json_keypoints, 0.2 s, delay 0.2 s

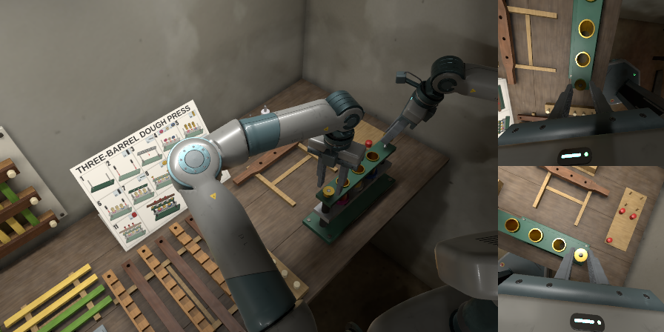R 626 -234 209, 26 23 -94, 65 -76 0, 31. L 507 8 210, 0 0 -100, -76 -65 0, 42. Base. Camera -39 345 997, 65 -14 -75, -28 -96 -6
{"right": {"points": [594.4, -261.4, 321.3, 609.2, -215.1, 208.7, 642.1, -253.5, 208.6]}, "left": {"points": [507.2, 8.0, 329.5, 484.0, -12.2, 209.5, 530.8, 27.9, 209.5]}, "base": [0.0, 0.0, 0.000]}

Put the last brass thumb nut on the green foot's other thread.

{"right": {"points": [594.9, -261.4, 310.5, 612.9, -218.9, 197.9, 639.4, -249.8, 197.8]}, "left": {"points": [507.0, 8.1, 329.6, 483.8, -12.2, 209.6, 530.6, 27.9, 209.5]}}
